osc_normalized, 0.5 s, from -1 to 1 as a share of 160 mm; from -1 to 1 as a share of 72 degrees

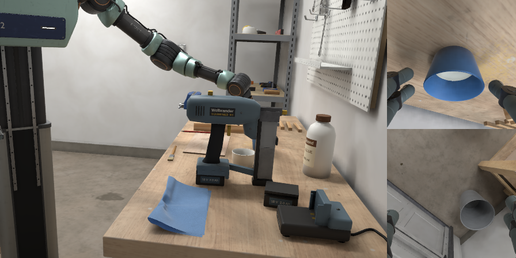R 656 -236 255, 0 0 -100, 0 100 0, 126, tips 0 -75 146, 12 74 147, -12 74 147. L 395 769 60, 8 49 -87, -99 16 0, 92, tips 0 55 146, 12 -54 147, -12 -54 147. Camera 1264 -231 397, -77 59 -24, 60 80 4

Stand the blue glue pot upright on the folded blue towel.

[0.002, -0.001, -0.002, 0.000, 0.000, 0.000, -1.00, 0.000, 0.000, 0.000, 0.000, 0.000, 0.000, 0.000, 0.000, 0.000, 0.009, 0.068, -0.119, 0.002, 0.002, -0.008, 0.14, 0.000, -0.069, 0.000, 0.000, 0.101, -0.001, 0.000, 0.101, -0.001]
